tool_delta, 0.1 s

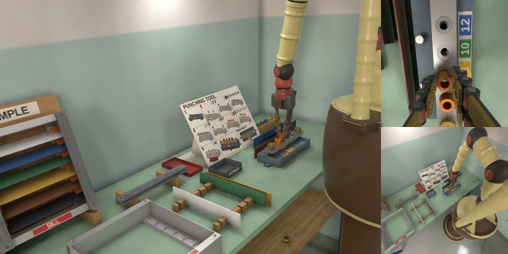R 370 554 1431, 0 100 0, 74 0 -68, 23. Base. Camera 1483, -2 33 94, 100 7 0

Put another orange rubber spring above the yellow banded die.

R500501506500500500498 B500500500
